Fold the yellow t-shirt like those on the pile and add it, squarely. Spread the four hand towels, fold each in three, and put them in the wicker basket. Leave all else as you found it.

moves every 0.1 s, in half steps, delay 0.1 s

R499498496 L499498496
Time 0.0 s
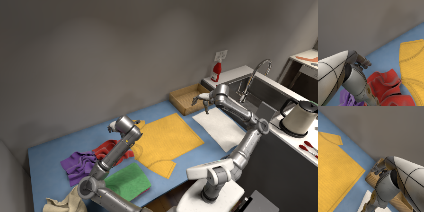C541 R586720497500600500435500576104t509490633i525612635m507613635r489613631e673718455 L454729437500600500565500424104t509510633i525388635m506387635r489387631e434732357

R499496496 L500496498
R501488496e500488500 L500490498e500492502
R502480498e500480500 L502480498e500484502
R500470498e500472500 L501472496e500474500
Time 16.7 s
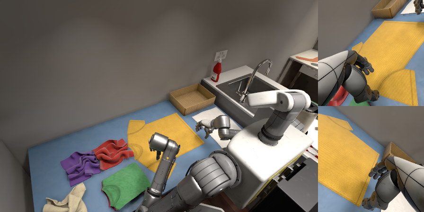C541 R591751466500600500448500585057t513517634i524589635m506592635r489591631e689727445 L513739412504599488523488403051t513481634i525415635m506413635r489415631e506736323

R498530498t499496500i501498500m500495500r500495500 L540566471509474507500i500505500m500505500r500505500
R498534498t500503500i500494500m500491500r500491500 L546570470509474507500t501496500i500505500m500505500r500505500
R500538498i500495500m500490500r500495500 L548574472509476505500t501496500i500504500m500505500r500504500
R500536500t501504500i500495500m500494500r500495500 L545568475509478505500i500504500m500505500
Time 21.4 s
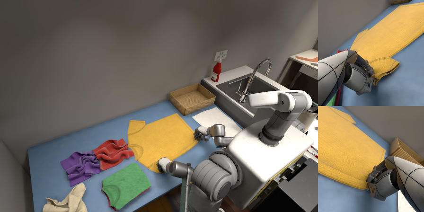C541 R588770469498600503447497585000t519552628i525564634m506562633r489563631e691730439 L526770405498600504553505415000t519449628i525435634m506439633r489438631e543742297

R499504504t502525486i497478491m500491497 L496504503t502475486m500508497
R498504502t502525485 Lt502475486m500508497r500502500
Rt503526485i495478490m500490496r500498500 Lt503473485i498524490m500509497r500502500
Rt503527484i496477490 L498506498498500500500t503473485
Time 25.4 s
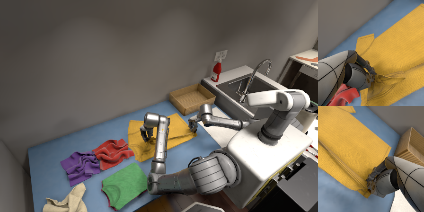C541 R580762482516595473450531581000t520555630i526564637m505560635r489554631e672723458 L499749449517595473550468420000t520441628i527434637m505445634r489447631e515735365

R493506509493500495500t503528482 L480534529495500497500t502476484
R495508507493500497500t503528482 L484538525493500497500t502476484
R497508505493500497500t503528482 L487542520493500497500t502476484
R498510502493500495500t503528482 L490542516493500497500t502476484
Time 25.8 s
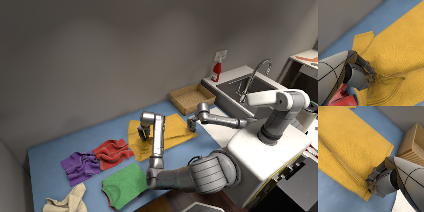C541 R579764484519593468451537579000t520555629i525564637m505560635r489554631e668722460 L496757455520593468549462421000t520441628i527434637m505445634r489447631e514732370

R498510502493500495500t503528482 L493542509495500497500t502476484
R498508500495500497500t503528482 L495536505495500497500t502476484
R498504500498500498500t503528482 L496524503t502476484
R500500498498500498500t503528482 L500510500t502476484
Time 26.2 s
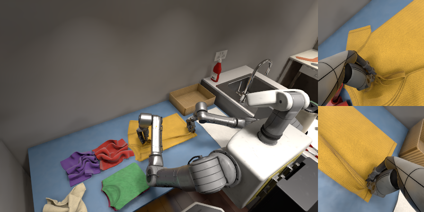C541 R579766484522591464452542577000t520555629i525564637m505560635r489554631e666722461 L494766457522590463548457423000t520441628i527434637m505445634r489447631e514730373

Rt503528482 L499502496500500500500t502476484
Rt503528482 Lt502476484
Rt503528482 L500498498t502476484
Rt503528482 Lt502476484
Rt503528482 Lt502476484
Rt503528482 L502498500t502476484
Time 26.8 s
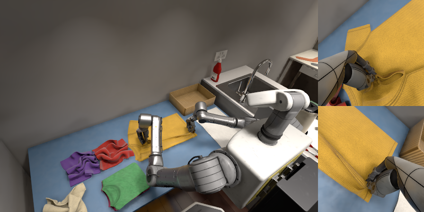C541 R579766484523590464452543577000t520555629i525564637m505560635r489554631e665722461 L494767457522590463548457423000t520441628i527434637m505445634r489447631e514730373

Rt503528482 Lt502476484
Rt503528482 Lt502476484
Rt503528482 Lt502476484
Rt503528482 Lt502476484
Rt503528482 Lt502476484
Rt503528482 Lt502476484
R500498500502500502500t503528482 L500498498502500502500t502476484
R497498505505500503500t503528482 L502496498505500503500t502476484
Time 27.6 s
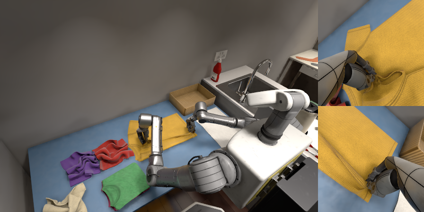C541 R579766484522591464452542577000t520555629i525564637m505560635r489554631e666722461 L494767457522591464548458423000t520441628i527434637m505445634r489447631e514730373

R495498509509500505500t503528482 L501494496509500503500t502479487i493529487m500508496r500499500
R493496509511500506500t503528482e503496504 L501494496511500504500t499494497i495520493m501502499r500496500
R495496507511500506500t502524485i495474488m500488494 L501496496511500506500t497512504i497508497m501496501r500492500
R495496505509500507500t500509495i497483493m501493496r499504500 L500496498509500507500t496523506i497500498m501490501r500491500
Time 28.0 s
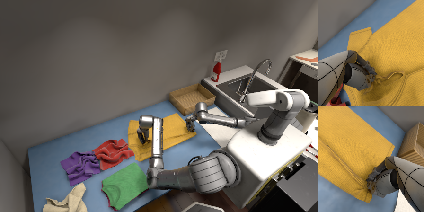C541 R577766487519593469451536579000t520555629i526564637m505560635r489554631e666721461 L494766457519593469549464421000t520442629i528434637m505445634r489445631e514732370

R496498503507502505500t497490503i498494498m501500499r499507500 L500498500509500505500i497505498m501492502r500495500
R498498502507502505500t496480505i497503499m501506500r500509500 L498498502507500505500t495529507i497504497m502487502r500494500
R498498500509500505500t497482505i498499499m500503500r500506500 L496498503507500505500t494532509i497507498r500497500
R500498502509500505500t497482503i499504499m500505500r500506500 L497496505509500505500t493539509i498503498m502481504r500494500
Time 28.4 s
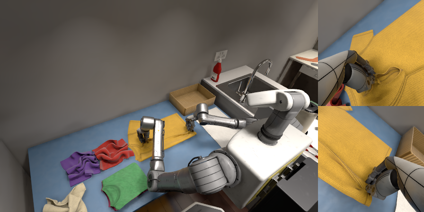C541 R576766488515595474450530581004t517543633i525563635m506563635r489562631e668722460 L494766458515595474550470419000t520444627i526432636m506445632r489436631e515733367

R500498502507500505500t499495501i500501500m500501500r500503500 L497498505509500503500t492542509i498505498m503481505r500498500
R498498502507500505500t499497500i500505500m500505500r500505500 L497498507509500505500t491550508i499502498m503475505r500495500
R497498505511500504500t500501499i500502500m500502500r500502500 L495498507509500507500t498511501i500499500m501495501r500499500
R493498507513500506500t500497499i500505500m500505500r500505500 L493498509511500506500t502491499i501493501m499502499r500496500
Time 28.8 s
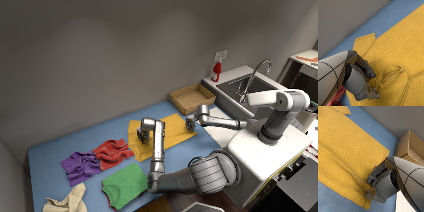C541 R576766489512597480449523583017t516533635i525567635m506567635r489567631e669723459 L493766460512597480551477417042t512487636i524435634m508423637r489431631e515734366

R490498514516500510500t500499500i500502500m500502500r500502500 L490498514515500508500t503484498i501493501r500496500
R485500523518500511500t499496500i500505500m500505500r500505500 L485500523518500511500t501493499i501491501m499499499r500493500
R482500529518500511500t499494500i500507500m500507500r500507500 L480500529518500511500t500499499r500494500
R477500536518500511500t499494500 L477500536518500511500i500496500
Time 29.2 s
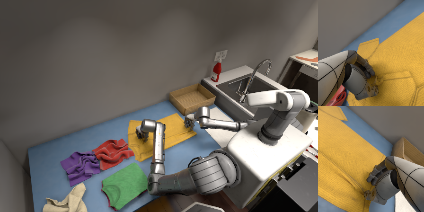C541 R573766493506599491448510585024t515530634i524571635m506571635r488572631e670724457 L490766464506599491552489415032t515474634i525426635m507426636r489426631e516735364

R474498541516500510500 L474496543516500510500
R473492545511500506500 L473490547513500506500e486482527
R469478549507500505500 L470474551509500505500e478472540
R464462556505500505500 L467458558507500503500
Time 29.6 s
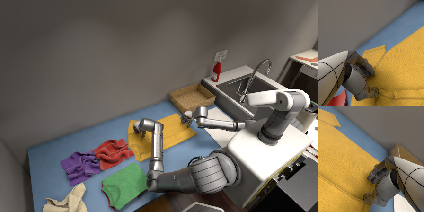C541 R566764505500600501447499585035t514525634i525576635m506576635r488577631e666723459 L483764476500600501552501415035t514475634i525424635m507424636r489423631e513732369

R463460559505500503500 L463454562505500503500
R464468556e457470535 L463462562
R466482552 L465478558
R469494549 L466496556
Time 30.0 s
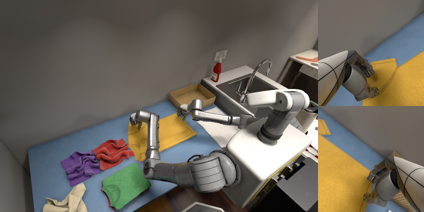C541 R559758516499600503447497585035t514525634i525576635m506576635r488577631e659719465 L476757488499600502552503415035t514475634i525424635m507424636r489423631e510725379

R471506545 L468510556
R472516543 L468522556
R477522534 L473526547
R484522525 L479526534
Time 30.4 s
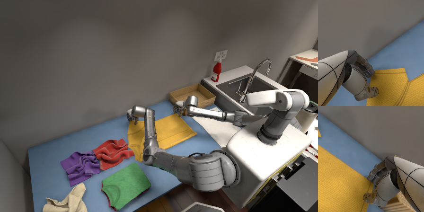C541 R553761526499600502447497585035t514525634i525576635m506576635r488577631e650715468 L469761500499600502552502415035t514475634i525424635m507424636r489423631e509715391

R490516514 L487518518
L495508505
hold
R502498498
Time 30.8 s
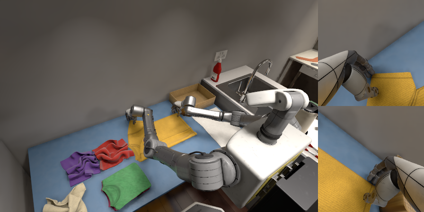C541 R551764529499600503447497585035t514525634i525576635m506576635r488577631e646715468 L466764504499600502552503415035t514475634i525424635m507424636r489423631e510709398

hold
hold
hold
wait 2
R500502498 L501500496
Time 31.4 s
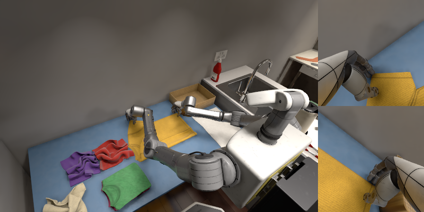C541 R551764529498600503447497585035t514525634i525576635m506576635r488577631e646715468 L466764504498600503552503415035t514475634i525424635m507424636r489423631e510709398

R500506498 L503506495
R502512498 L504512497
R502514498 L506514499
R502514500 L506512499
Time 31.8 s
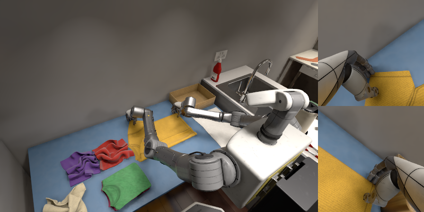C541 R551766529498600503447497585035t514525634i525576635m506576635r488577631e646716467 L466766504498600503552503415035t514475634i525424635m507424636r489423631e510709398

R502508498 L504508499
R502504498
L502500498
R500498498
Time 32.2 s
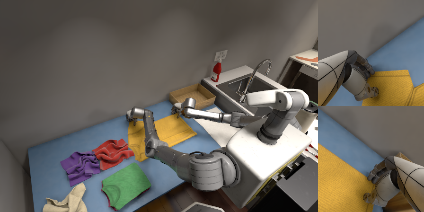C541 R551768529498600503447497585035t514525634i525576635m506576635r488577631e646716467 L467768504498600503552503415035t514475634i525424635m507424636r489423631e511709399

hold
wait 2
L503494495
hold
hold
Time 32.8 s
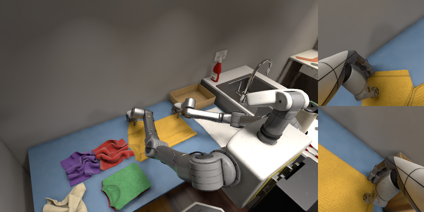C541 R551768529498600503447497585035t514525634i525576635m506576635r488577631e646716467 L467768504498600503552503415035t514475634i525424635m507424636r489423631e511709399

hold
L502500498
R500500498 L502502498
R500502498 L502504498
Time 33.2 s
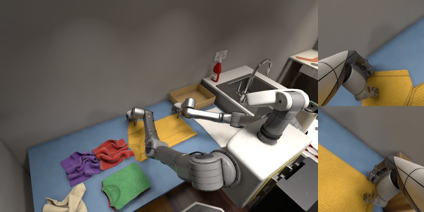C541 R551768529498600503447497585035t514525634i525576635m506576635r488577631e646716467 L467768504498600503552503415035t514475634i525424635m507424636r489423631e511709399

R502502498 L502504498
R502500498 L502504498
R502500498 L501504496
R502502498t500501500i500501500r500498500 Lt500498500m500501500r500503500
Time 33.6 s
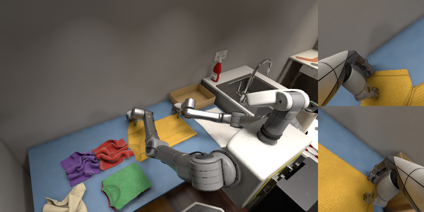C541 R551769529498600503447497585035t514525634i525576635m506576635r488577631e646716467 L467769505498600503552503415035t514475634i525424635m507424636r489423631e512709399

R501504496t501507499i500498500m500498500r500494500 L503504493t501492499i500503499m499502499r500506500
Rt501517496i499492498m500495499 L503504493t502482496i499509498m499505498r500506500
R503502493t503530490i499484496m500492497 L503506491502498500500t503471491i499516496m499509497
R503502493t504539483i498478493m500488496r500498500 L503504491t504463483i498521493m500512496r500502500
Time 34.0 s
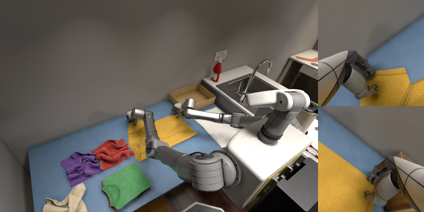C541 R551769528498600503447497585013t517541631i524569633m506572634r489571631e646717466 L468770504498600503553504415012t517459631i524432633m506429634r489429631e512710398

R505500493t503529486i499482494m500490497r500498500 L505502491t503472486i499517494m500510497r500503500
R505500493t501519490i499485495m500491498r500496500 L505500491t501480490i499515495m500508498r500504500
R503502493t500516492r500496500 L505502491t501482491r500504500
R503502493t501518491i498482494m499491498r500495500 L503502491t501480490i497518494m500506499r500504500
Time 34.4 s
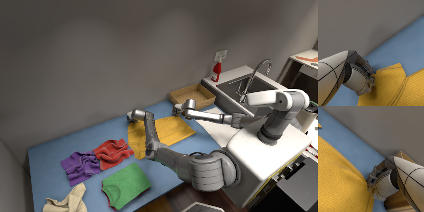C541 R552770527498600503447496585000t520554627i525565633m507566633r489568631e647717466 L468770503498600504553504415000t519448627i525435633m506438631r489432631e512711397

R503504493t501517492r500496500 L503504491t501482491i497518494m500506499r500505500
R503504493t501519490i497480493m499491497r500496500 L503506491t501479489i497520492m500507498
R503504491500500500500t501519490m500491497r500496500 L502506489t501480489i498520492m500507498r500504500
R505506491t502522487i497478491m500490496 L504508489t502477487i497522491m500508497r500503500
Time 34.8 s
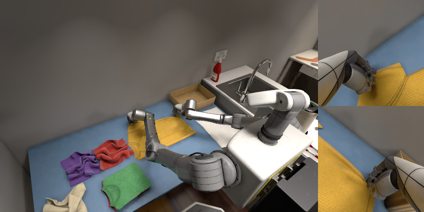C541 R552770527498600503447496585000t520554628i524565635m506563633r489563631e647718465 L469770502498600504553505415000t519447628i524435634m506439633r489437631e512712396

R505504493t502521487r500498500 Lt502477487
Rt502521487i499476489m500493497r500498500 L503506491t502476487i497523491m499509497
Rt501520487i500475489m500495498 Lt502476486i499524490r500501500
Rt501520488 Lt502475485
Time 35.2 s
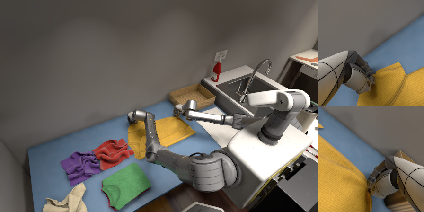C541 R553769526498600504448496585000t521559626i524565635m506554630r489560631e648718465 L470770502498600504553505415000t519447629i521435635m506440633r489440631e512714395

R499504496t501519489i495477490m500498500r500498500 L499508494t503474485i501525489m500509496r500502500
Rt501519488i493479491 Lt503474485
Rt501520488i494477490m500498500r500498500 L499506494t503474485
Rt501520488i501473489 Lt503474485i500526489
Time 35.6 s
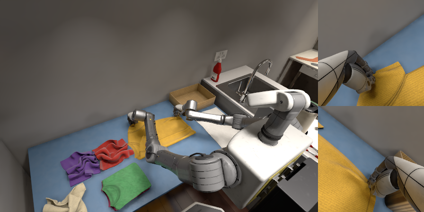C541 R553770525498600504447496585000t521560626i521565635m506552630r489558631e648719465 L469770501498600504553505415000t520446629i522435635m505441633r489442631e512714394

Rt501520488 Lt503475485m500509496
Rt502520487m500498499r500499500 Lt503475485r500501500
Rt502521487i495473488r500498500 Lt503474485m500510496
Rt502521487 Lt503474484
Rt502521487m500498500 Lt503474484i493525489m501510495r500501500
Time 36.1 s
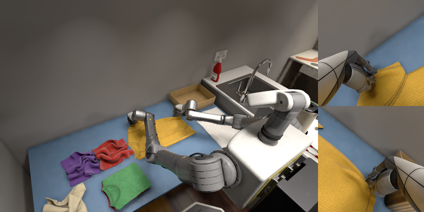C541 R553769526498600504448496585000t521560627i526564636m506551630r489556631e649718465 L469770501498600504553505415000t520446629i528437635m505442634r489443631e512714395

R499500496500500500500t502522486 L503494495t503474484m501511495
R501492496502500502500t502522486 L503478493500500502500t503474484r500501500
R501486496504500501500t502522486m500497499r500499500 L505460491503500504500t503473483i493526488r500501500
R503480493504500501500t502522486 L506448485505500505500t503473483r500501500e484508478
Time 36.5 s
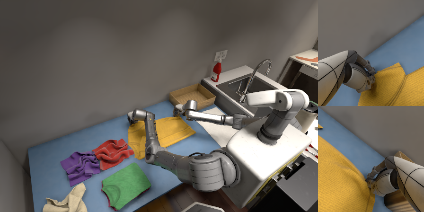C541 R553769526497600505448494585000t521560627i527564636m506550631r489556631e649719465 L470767501497600504553505415000t520446629i528437636m506442634r489444631e511715393

R505478491505500503500t502522485i493472487 L509448482505500503500t503473483e482508476
R503486493505500503500t502522485 L508468485502500502500t503473483e490504487
Rt502522485 Lt503473483
R500498498t502522485 L500498500t503473483
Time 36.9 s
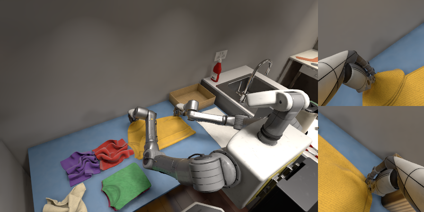C541 R554766525495600508448491585000t521561627i527564636m506550631r489555631e652720464 L471759498495600507553509416000t520446629i526437636m506442634r489444631e509718388

Rt502522485 Lt503473483r500501500
Rt502522485 Lt503473483
Rt502522485 Lt503473483
Rt502522485 Lt503473483
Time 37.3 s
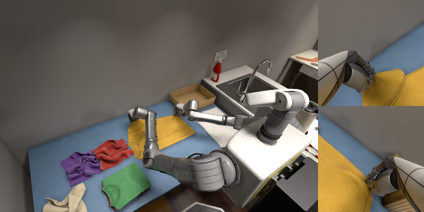C541 R554766525495600508448491585000t521561627i527564636m506550631r489555631e652719464 L471759499495600507553508416000t520446629i526436636m506442634r489445631e509717388

Rt502522485 Lt503473483
Rt502522485 L501496496t503473483
R501494496t502522485 L503488493502500502500t503473483
R503488493502500502500t502522485 L506476487504500501500t503473483
R505484491505500503500t502522485 L513466478504500501500t503473483
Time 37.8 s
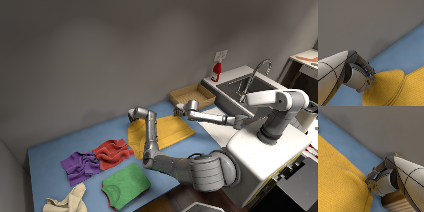C541 R554765525495600508448491585000t521561627i527564636m506550631r489555631e652719464 L471758498495600507553509416000t520446629i526436636m506442634r489445631e509718388

R506484489507500503500t502522485 L518460471507502503500t503473483
R506484487507500503500t502523485 L519462469507502503500t503473483
R506486487507500503500t502522485 L519466467505500503500t503473483
R508486487505500503500t502523485 L520468462505500503500t503473483
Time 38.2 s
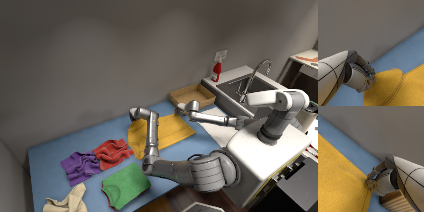C541 R555762523493599512448486584000t521561627i527564636m506550631r489555631e654721463 L474751493493599512552514416000t520446629i526436636m506442634r489445631e508722381

R510488486505500503500t502523485r500501500 L524472460504500501500t503473483
R510490484505500503500t502523485 L526476457504500501500t503473483
R508490485507500503500t502523485m499497499 L525480456505500503500t503473483
R508492485507500503500t502523485i493471487 L527484455505500503500t503473483
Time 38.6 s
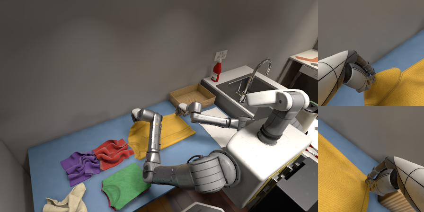C541 R556760520490598515449482584000t521561628i527564636m506550631r489555631e658722461 L479745486491598516552518416000t520446629i526436636m506442634r489445631e509727374

R510494484505500503500t502523485 L527486455505500503500t503473483
R510496484505500503500t502523485 L527492455505500503500t503473483
R509496482505500503500t502523484 L527496453504500501500t503473483
R509498482507500503500t502523484 L529500453504500501500t503473483i494527487e512520458
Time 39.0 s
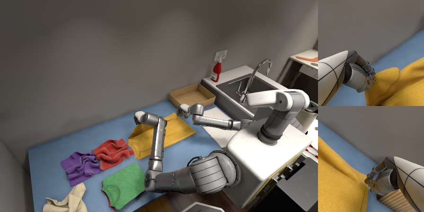C541 R558759517488597520449477583000t521561628i528564636m505547630r489556631e662725458 L485742476487597520551524417000t520446629i526436636m507442634r489445631e513734363

R510498484507500503500t502523484 L529502453505500503500t503473483e511520456
R508500485505500503500t502523485i492471487 L527506453505500503500t503473483
R508500485505500503500t502523485 L527510455505500503500t503473483m499512494
R510502484507500503500t502523484 L527512455505500503500t503473483
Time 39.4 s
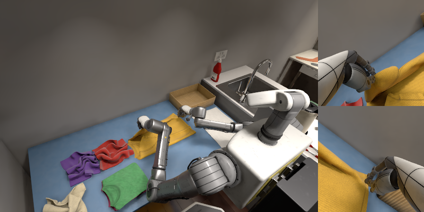C541 R560759515486596523450473582000t521561628i528564637m505547630r489556631e664726456 L490742467486596523551527418000t520445629i527437636m507442634r489445631e515738355

R509504482507500503500t502523484i493469486 L527516455505500503500t503473483
R508506485505498503500t502524484 L526522457507500503500t503473483
R508508485505498503500t502523484 L524526460507500503500t503473483
R508508487507500503500t502524484i492470486m500499500 L523530464507500503500t503473483
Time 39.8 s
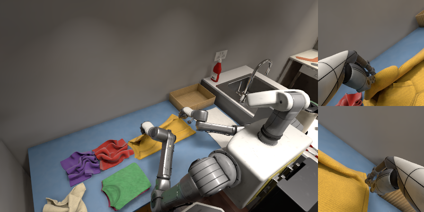C541 R561760512483595527450469581000t521561628i528564637m505547630r489556631e667729452 L496746458483595527550532420000t520445629i527437636m506442634r489445631e521742344

R508510487507500505500t502524484e510508484 L521534466505500503500t503473483
R506512489507500505500t502524484e510508486 L517540469507500503500t503473483
R507512491507500505500t502524484 L516542473507500503500t503473483
R505514491507500505500t502524484 L513546478507500505500t503473483
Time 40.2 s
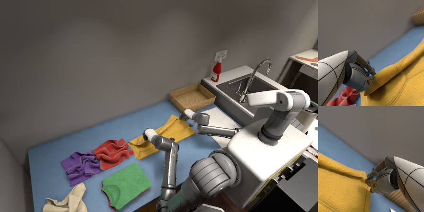C541 R563762509480593532451463579000t521561628i528564637m505546630r489556631e670731447 L500754451480593532549537421000t520445629i527437636m506442634r489445631e530746331

R503514493507500503500t502524484 L510546484507500505500t503473483
R503512495505500503500t502524484 L506540489507500503500t503473483
R502508498505500503500t502524484 L503528493t503473483
Rt502524484 L501514496t503473483
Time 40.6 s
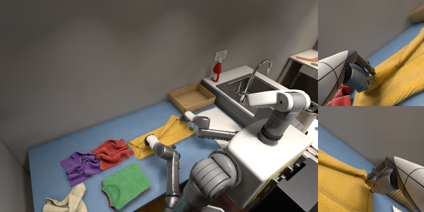C541 R563765509478591535452459577000t521561628i528564637m505546630r489556631e671733445 L502762449478591535548542423000t520445629i527437636m506442634r489445631e535747326

R500500498t502524484 L500504498t503473483
Rt502524483 Lt503473483
Rt502524483 Lt503473483
Rt502524483 Lt503473483
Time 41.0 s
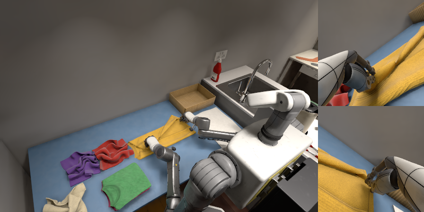C541 R563766509477590536452457577000t521561628i528564637m505546630r489556631e671734444 L502765448478591536548542423000t520445629i527437636m506442634r489445631e536747326

Rt502524484 Lt503473483
Rt502524484 L500498500t503473483
Rt502524484 Lt503473483
Rt502524484 Lt503473483
Rt502524483 Lt503473483
Rt502524483 L500498498t503473483
Rt502524483i493472487m500499499 Lt503473483
Rt501520487i493472488m500501500 Lt503473483
R500496498500500498500t499505497i495480493m501505503r500501500 Lt503473483
R500494498498500498500t497485504i497492497m501513505r500505500 Lt503473483
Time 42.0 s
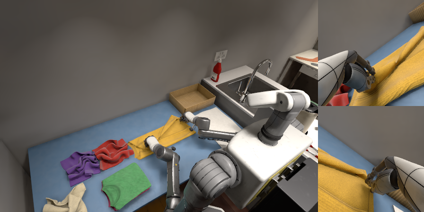C541 R563766509478591536452457577000t521561628i527565637m505546629r489556631e671734444 L502765448478591536548542423000t520445629i527437636m506442634r489445631e536747326

R500492500496500499500t496479506i498497498m501514505r500506500 L500496500500502500500t503473483
R500490500495500497500t497483505i498497498m501510503r500504500 L500494500498502500500t503473483
R500488500495500497500t498487504i499500499r500502500 L498494500498500498500t503473483
R500488500495502497500t499493501i500503500m500504501r500503500 L498490502498500498500t503473483e481496511
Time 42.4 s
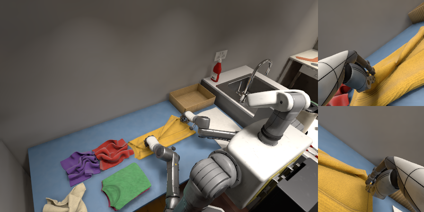C541 R563764509479592534452460578000t518544633i525561635m506560635r489561631e670733445 L502764449478591535547541422000t520445629i527437636m506442634r489445631e535747326

R502484500493502495500i500504500r500504500 L497484505495500497500t503473483
R498478500493500495500t499496500m500504500r500504500 L493472509493500497500t503473483
R498472502491500495500i500503500 L490458516493500495500t503473483
R499472504491500493500t500497500i500503500m500503500r500503500 L487450522491500495500t503473483
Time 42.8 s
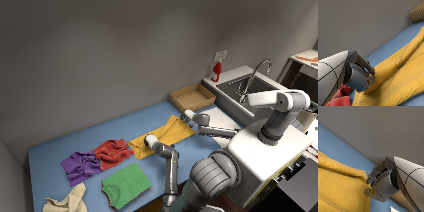C541 R563761509482594530451465580010t516537634i525564635m506564635r489565631e669731448 L501761450480592532548538421000t520445629i527437636m506442634r489445631e531746329

R497472505491500493500t499495500i500506500m500506500r500506500 L486450525491500495500t503473483
R495476505491500493500t499492500i500508500m500509500r500508500 L482454529491500495500t503473483
R493480507489500494500t498490500i500510500m500511500r500510500 L481462531491500495500t503473483
R490484512489500494500t498489499i500511500m500511500r500511500e481476533 L477468536491500495500t503473483
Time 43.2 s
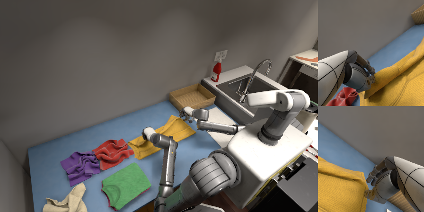C541 R563757510486596523450473582022t515532634i525570635m507570635r489571631e667728454 L498752455484595527550531419000t520445629i527437636m506442634r489445631e524744340

R486486516489500494500 L474470541493500495500t503473483
R487486520489500494500t499496500r500504500 L472472543493500495500t503473483
R483486521489500494500 L471474545493500495500t503473483
R483488521491500493500 L471478547493500495500t503473483
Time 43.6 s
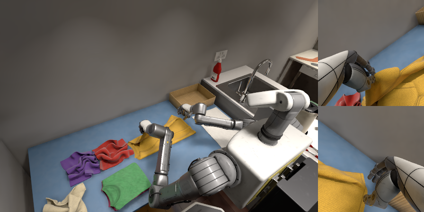C541 R560754513490598515449482584043t514521634i525581635m507580635r488581631e663723460 L492746464487597521551525417000t520445629i527437636m506442634r489445631e517739352

R483492519493500495500 L471484547493500497500t503473483
R485494519493500495500 L473490545493500497500t503473483e472466555
R486496516493500497500 L474494543493500497500t503473483
R488498516495500497500 L472500543493500497500t503473483
